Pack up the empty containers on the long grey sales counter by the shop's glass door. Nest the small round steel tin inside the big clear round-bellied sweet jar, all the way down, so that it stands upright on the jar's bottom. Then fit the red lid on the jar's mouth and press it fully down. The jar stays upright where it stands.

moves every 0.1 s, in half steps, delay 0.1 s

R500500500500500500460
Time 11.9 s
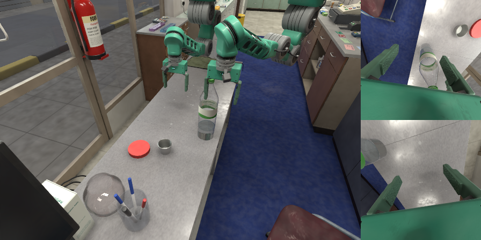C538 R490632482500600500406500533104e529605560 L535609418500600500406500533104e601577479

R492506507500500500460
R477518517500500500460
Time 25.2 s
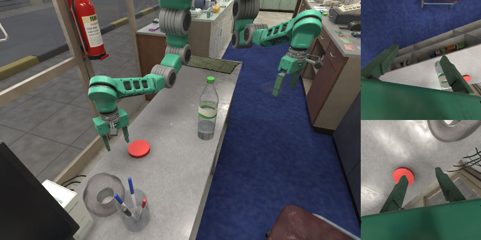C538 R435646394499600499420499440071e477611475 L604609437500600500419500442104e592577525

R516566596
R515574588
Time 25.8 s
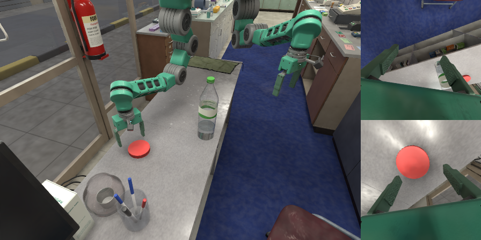C538 R440665420500600499420499439104e489620500 L604609437500600500419500442104e592577525

R502516517
hold
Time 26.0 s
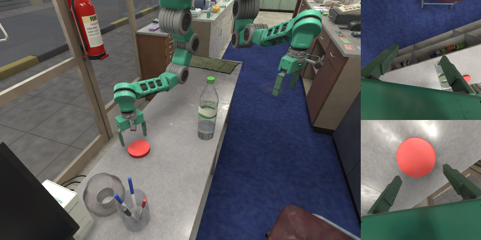C538 R441669425500600500420499440104e491621503 L604609437500600500419500442104e592577525

R500500500
hold
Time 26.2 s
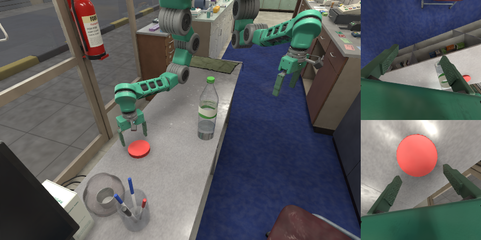C538 R441669425500600500420499440104e492621504 L604609437500600500419500442104e592577525

hold
hold
hold
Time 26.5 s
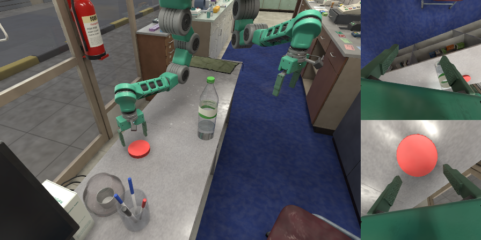C538 R441669425500600500420500440104e492621504 L604609437500600500419500442104e592577525

R499514502
R501528503
R501534503
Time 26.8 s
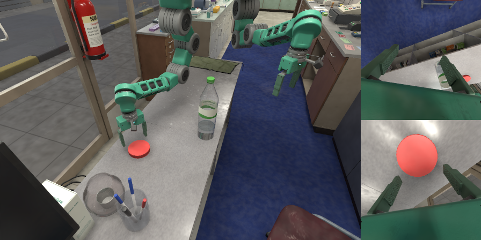C538 R441670425500600500420499439104e492621504 L604609437500600500419500442104e592577525

R502530501
R500528500
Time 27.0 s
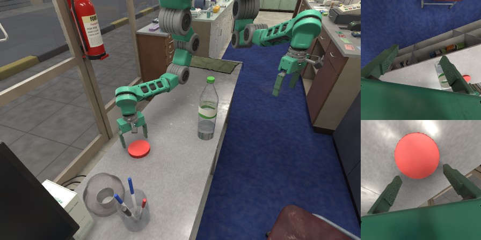C538 R441674426500600500420500440104e492622505 L604609437500600500419500442104e592577525

R501526498
R502524496
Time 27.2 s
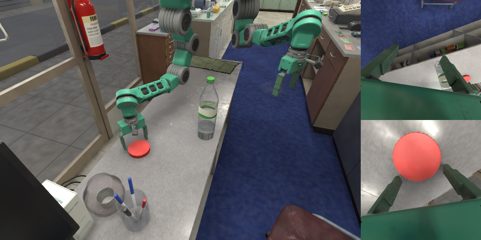C538 R441676426500600500420500440104e492622505 L604609437500600500419500442104e592577525

R505518496
R502510496
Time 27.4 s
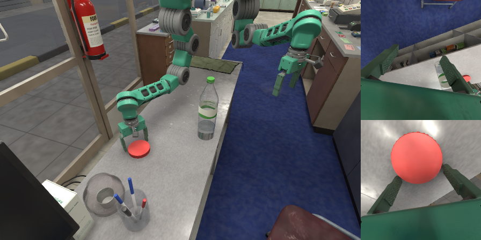C538 R441679425500600500420500440104e492623505 L604609437500600500419500442104e592577525

hold
hold
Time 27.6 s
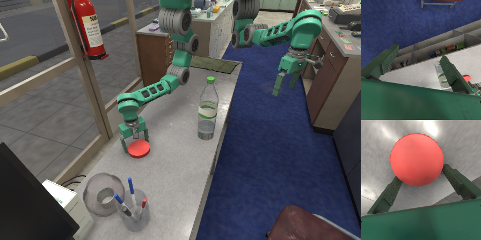C538 R442680425500600500420500439104e492623505 L604609437500600500419500442104e592577525

R500500500500500500484
hold
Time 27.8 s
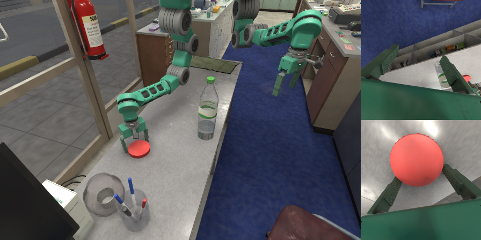C538 R442680425500600500420500439104e492623505 L604609437500600500419500442104e592577525

hold
hold
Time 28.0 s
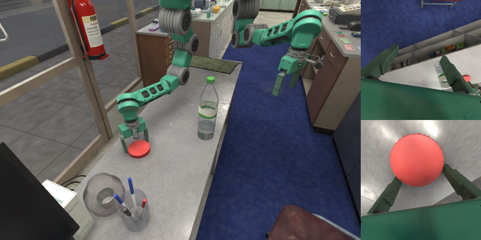C538 R442680425500600500420500439100e492623505 L604609437500600500419500442104e592577525

hold
hold
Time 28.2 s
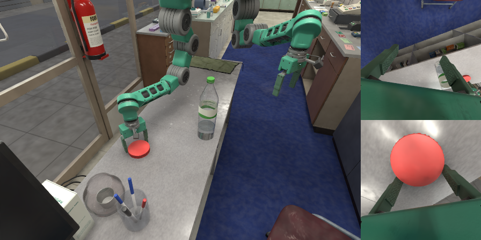C538 R442680425500600500420500439098e492623505 L604609437500600500419500442104e592577525

hold
hold
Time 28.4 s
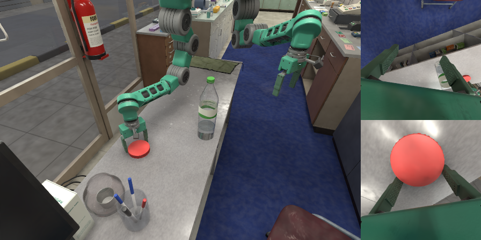C538 R442680425500600500420500439097e492623505 L604609437500600500419500442104e592577525

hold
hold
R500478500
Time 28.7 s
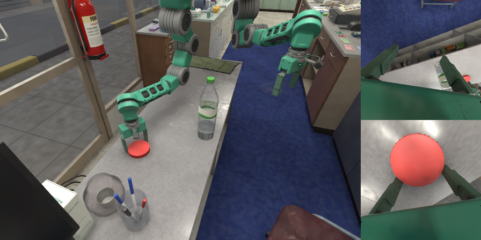C538 R442680425500600500420500439097e492623505 L604609437500600500419500442104e592577525

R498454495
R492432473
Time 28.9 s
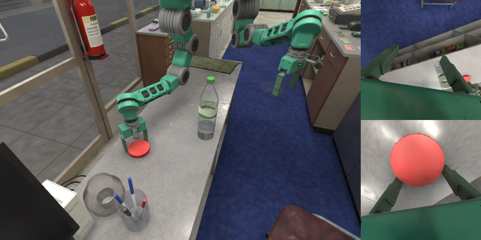C538 R442679425500600500420500439097e492623505 L604609437500600500419500442104e592577525

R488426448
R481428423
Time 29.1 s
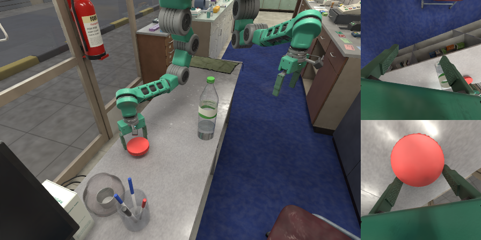C538 R441673423500600500420500439098e491622503 L604609437500600500419500442104e592577525

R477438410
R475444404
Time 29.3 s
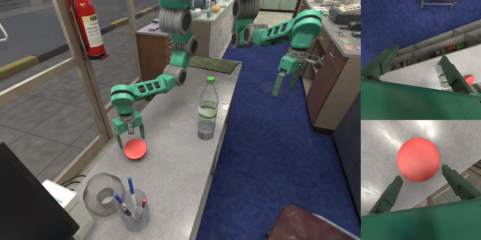C538 R439665416500600500420500440099e487620496 L604609437500600500419500442104e592577525

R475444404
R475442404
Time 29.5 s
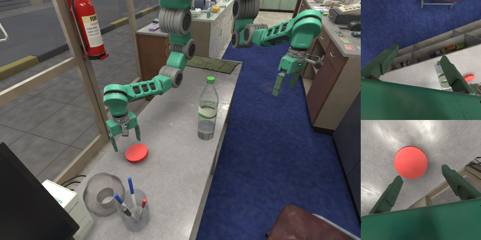C538 R437660407500600500420500440095e482618487 L604609437500600500419500442104e592577525

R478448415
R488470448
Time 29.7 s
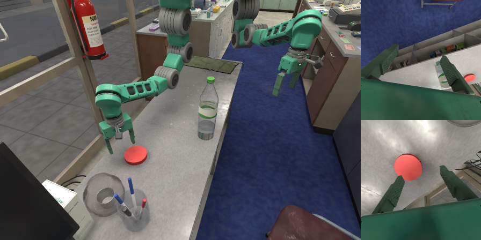C538 R434654397500600501420500439088e478614478 L604609437500600500419500442104e592577525

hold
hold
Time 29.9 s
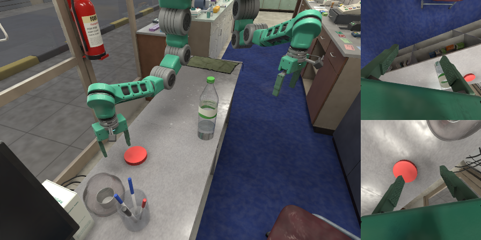C538 R433650390500600500420500439088e475611472 L604609436500600500419500442104e592577525

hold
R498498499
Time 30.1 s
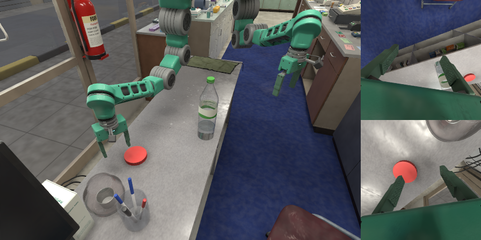C538 R433651391500600500420500439088e475611472 L604609437500600500419500442104e592577525

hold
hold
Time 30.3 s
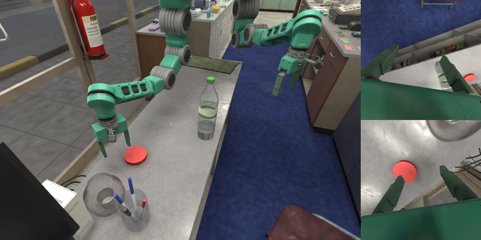C538 R433650391500600500420500439088e475611472 L604609437500600500419500442104e592577525

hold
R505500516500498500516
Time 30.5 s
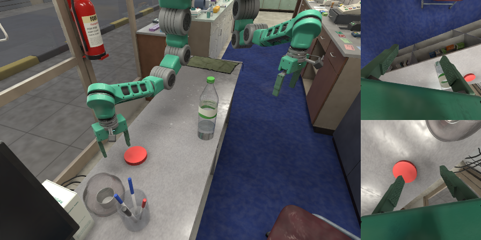C538 R433650391500600500420500439088e475611472 L604609437500600500419500442104e592577525

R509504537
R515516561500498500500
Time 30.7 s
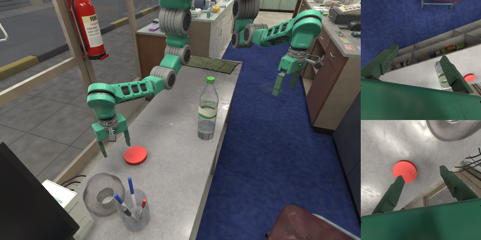C538 R433650391500600500421500439088e475611473 L604609437500600500419500442104e592577525

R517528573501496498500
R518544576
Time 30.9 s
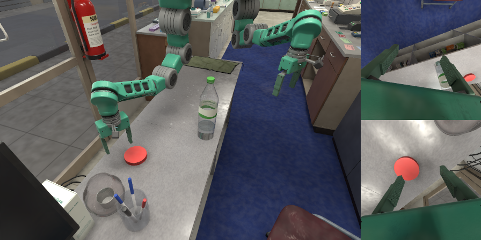C538 R434651397499600500421499439088e478613478 L604609437500600500419500442104e592577525

R516556570
R514564558
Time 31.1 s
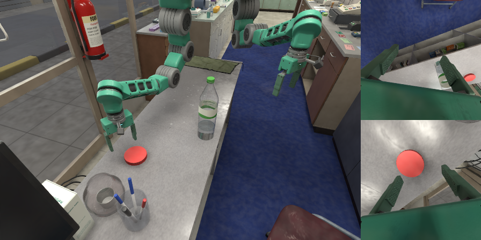C538 R436655405500600500422500437101e481616485 L604609437500600500419500442104e592577525

R511564542
R505550528
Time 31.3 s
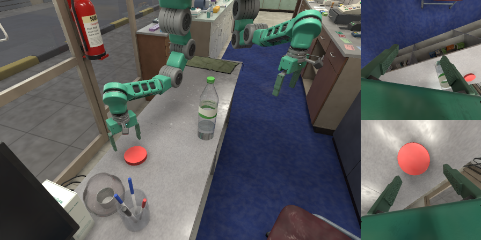C538 R438662411500600500422500437104e484619491 L604609437500600500419500442104e592577525

R504534518
R502516508
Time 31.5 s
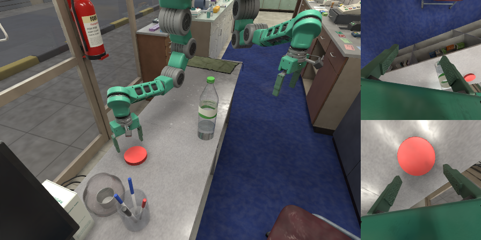C538 R438667414500600500422500437104e486621494 L604609437500600500419500442104e592577525

hold
hold
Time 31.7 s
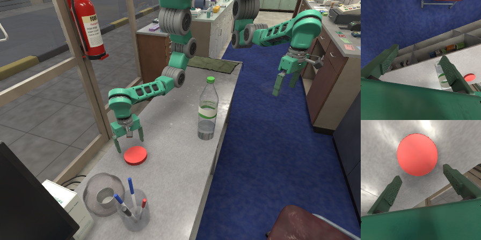C538 R439669415500600500422500437104e486622495 L604609437500600500419500442104e592577525

hold
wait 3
R500518500
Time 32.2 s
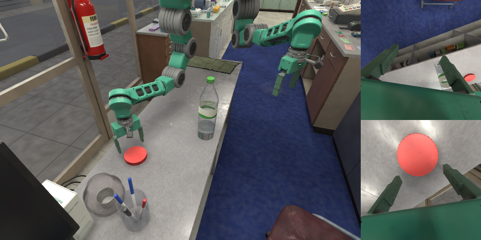C538 R439669415500600500422500437104e486622495 L604609437500600500419500442104e592577525

R500534500
R500544500
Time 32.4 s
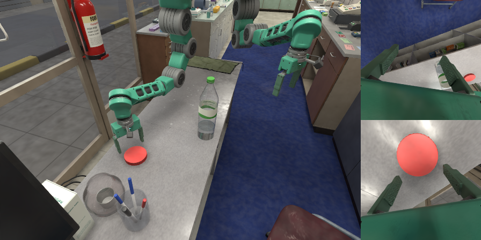C538 R439670415500600500422500437104e486622495 L604609437500600500419500442104e592577525

R500540500
R502534496
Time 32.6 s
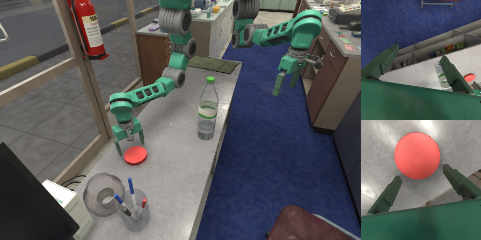C538 R439675415500600500422500437104e487623495 L604609437500600500419500442104e592577525

R505526496
R505516496
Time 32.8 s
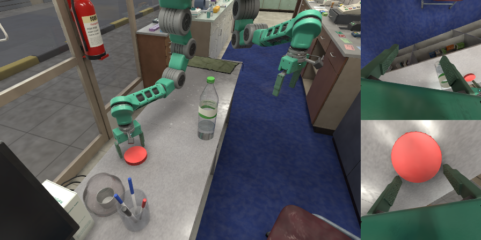C538 R439678415500600500422500437104e487624496 L604609437500600500419500442104e592577525

hold
hold
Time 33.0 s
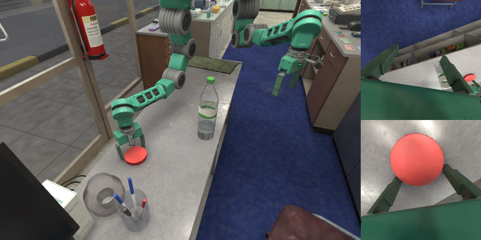C538 R439680414500600500422500437104e487624496 L604609437500600500419500442104e592577525

R498500499500500500484
hold
hold
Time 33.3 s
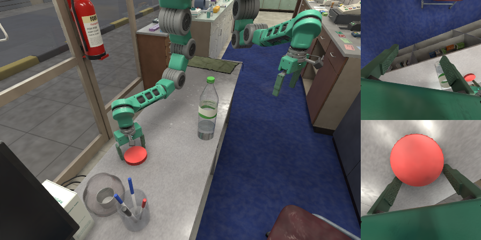C538 R439680414500600500422500437104e487624496 L604609437500600500419500442104e592577525

hold
hold
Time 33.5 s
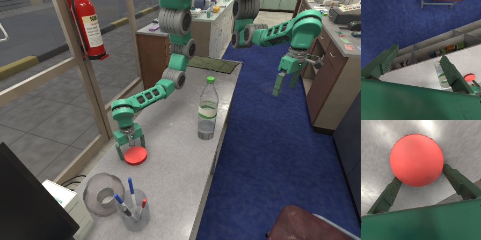C538 R439680414500600500422500437103e487624495 L604609437500600500419500442104e592577525

hold
hold
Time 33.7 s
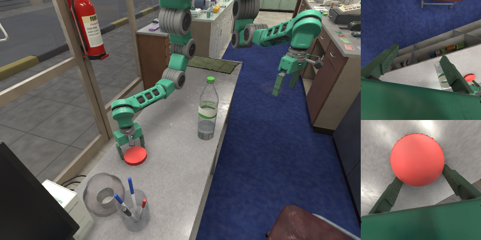C538 R439680414500600500422500437099e487624495 L604609437500600500419500442104e592577525

hold
hold
